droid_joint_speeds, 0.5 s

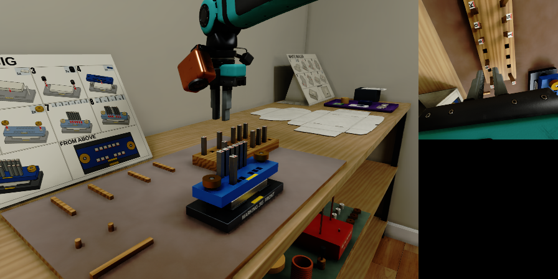R joints 25 10 87 0 83 -114, 694 -288 119, 0 1 -100, -100 1 0, 19. Camera 288 272 258, 60 -75 -28, -79 -62 -1

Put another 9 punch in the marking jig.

[0.00, 0.01, 0.09, 0.00, -0.10, 0.00, 0.83]
